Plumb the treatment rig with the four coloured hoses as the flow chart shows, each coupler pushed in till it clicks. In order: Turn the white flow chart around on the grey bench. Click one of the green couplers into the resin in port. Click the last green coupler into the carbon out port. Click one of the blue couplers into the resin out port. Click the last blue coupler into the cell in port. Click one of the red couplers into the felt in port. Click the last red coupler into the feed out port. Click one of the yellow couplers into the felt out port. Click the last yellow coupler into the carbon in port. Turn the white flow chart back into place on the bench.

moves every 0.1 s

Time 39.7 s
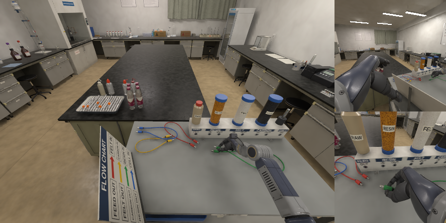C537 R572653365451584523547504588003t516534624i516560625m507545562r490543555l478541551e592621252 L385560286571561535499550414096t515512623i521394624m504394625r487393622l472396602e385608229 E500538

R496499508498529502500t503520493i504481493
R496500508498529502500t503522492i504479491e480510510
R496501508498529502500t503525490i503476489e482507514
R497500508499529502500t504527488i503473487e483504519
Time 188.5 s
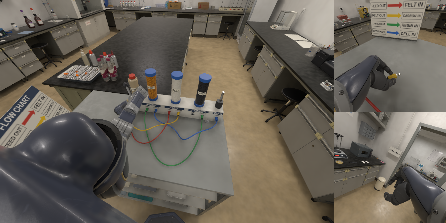C546 R626605176535584457516450415015t515526624i515569626m507543574r490540566l478539559e556631194 L415655403461584538569500572003t516465624i515440626m507455563r490458557l479459551e447607327 E539546

L516479495501504499500t502483494i503518493l500499499
L528485492502507498500t503480493i504521492
L539491490503510497500t503477491i504523490
L547496488503512497500t504474490i505525489r500499500
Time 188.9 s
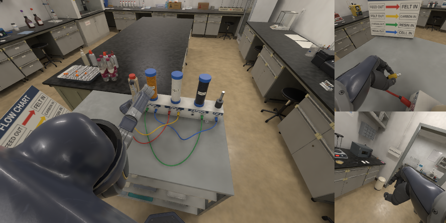C546 R626605176535584457516450415015t515526624i515569626m507543574r490540566l478539559e556631194 L430650400470584545578494563002t516465624i521441626m507455562r490458556l478458551e446613321 E539546

L551498487503513497500t504472488i503528486
L553499487503513496500e508513485
L553500488503514496500e507511488
L553501488502514496500e509510489
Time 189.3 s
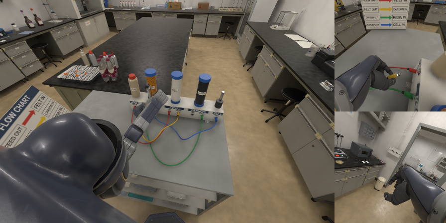C546 R626605176535584457516450415015t515526624i515569626m507543574r490540566l478539559e556631195 L454650395485583554589488545002t516465624i516441626m507455562r490457556l478458551e450619314 E539546

L553501487502514495500t505475490i505524489e511508491
L553500488502514495500t504484495i503516494r500500499e511506492
L553500488502514495500t503487496i502513496e511504495
L553500488502514495500
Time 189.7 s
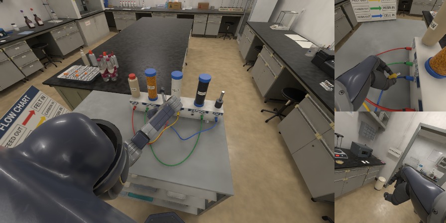C546 R626605176535584457516450415015t515526624i515569626m507543574r490540566l478539559e556631195 L476650390500582557594481527003t518466625i516441626m507455562r490457556l478458550e455622310 E539546

L552500488501514494500
L552499488501514494500t501487496i502514495
L552500488501514495500
L553500489500514495500e512497506
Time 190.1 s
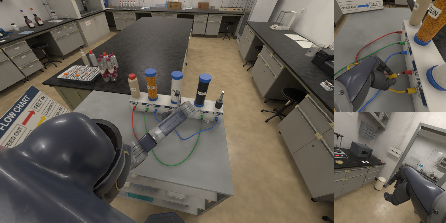C546 R626605176535584457516450415015t515526624i515569626m507543574r490540566l478539559e556631195 L503650384521580556596472503003t518465625i516440626m507455562r490457555l478458550e461623310 E539546

L552500489500514494500e512495508
L550500490500514494500t501485495i503515494e514495507
L546502491500513495500t500487496i502514495e515495507
L541504494500511496500t501484495i503516494
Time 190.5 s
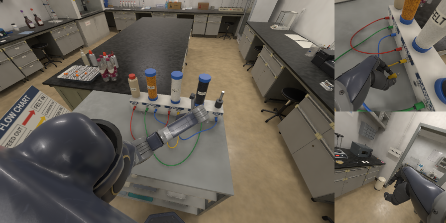C546 R626605176535584457516450415015t515526624i515569626m507543574r490540566l478539559e555631195 L526651380538578550592465484003t517466625i516441626m507455562r490457555l478458550e467621313 E539546

L530507501500508497500t501481493i503519492
L519511506500505498500t502478492i504522491
L510512510t502476490i505524489
L504513511500501499500t502473489i505526488
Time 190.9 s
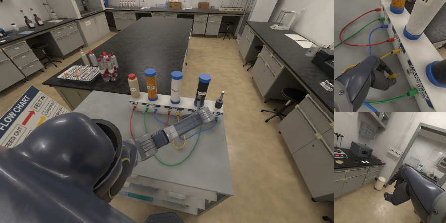C546 R626605176535584458516450415015t515526624i515569626m507543574r490540566l478539559e555631195 L534656383543577548590463479002t517465624i516441625m507455562r490457555l478458550e471619315 E539546

L501511508t502475490i505525489
L499506505t501478492i504522491
L499502503t501481493i503520492
Lt500488496i502513495
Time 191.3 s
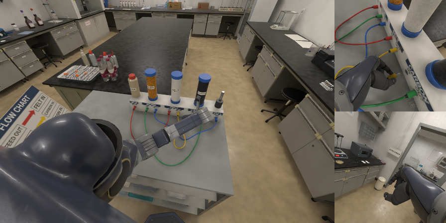C546 R626605176535584458516450415015t515526624i515569626m507543574r490540566l478539559e555631195 L535659386543577547590463478002t517465624i515441626m507455562r490457555l478458550e472618316 E539546

Lt501488496
hold
Lt501487496
hold
L498500499
hold
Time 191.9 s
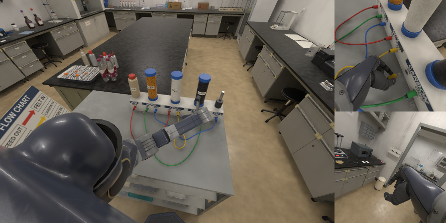C546 R626605176535584457516450415015t515526624i515569626m507543574r490540566l478539559e555631195 L535659385543577547590463478003t517466625i516440625m507455562r490457555l478458550e472618316 E539546

hold
hold
L500499502
L501499504
L502499506
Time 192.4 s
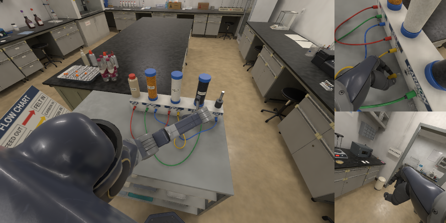C546 R626605176535584458516450415015t515526624i515569626m507543574r490540566l478539559e555631195 L535659387543577547590463478003t517466625i516440625m507455562r490457555l478458550e472618316 E539546

L502499508500501500500
L502499508
L502499507
L501499506
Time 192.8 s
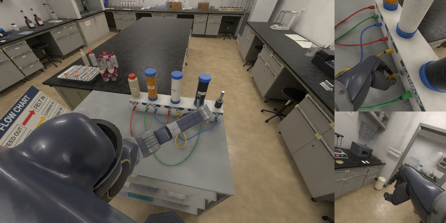C546 R626605176535584457516450415015t515526624i515569626m507543574r490540566l478539559e555631195 L536659390543577547590463478003t517466625i516440625m507455562r490457555l478458550e474616318 E539546

L501499505
L500499504
L500499503
L499500502
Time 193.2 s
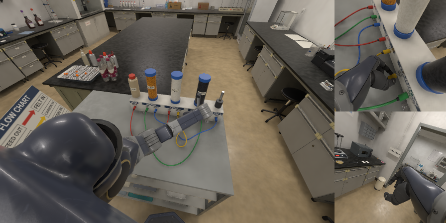C546 R626605176535584458516450415015t515526624i515569626m507543574r490540566l478539559e555631195 L537659392544577547590463477003t516466625i516440625m507455562r490457555l478458550e475615319 E539546

hold
Lt502484495i503517494
Lt502481493i503519492
Lt502478492i504522491
